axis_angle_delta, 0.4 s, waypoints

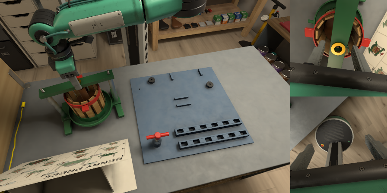R 402 -136 330, 0 0 -100, 0 -100 0, 110. L 631 66 229, -1 1 -100, 79 62 0, 56. Base. Camera 922 426 684, -53 -18 -83, -30 95 -2

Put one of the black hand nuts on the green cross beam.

right position: 0.0 0.0 0.0; rotation: -0.10 -0.99 0.00 0.1
left position: -3.1 3.2 5.0; rotation: 0.00 0.00 1.00 8.6
base: 0.0 0.0 0.0
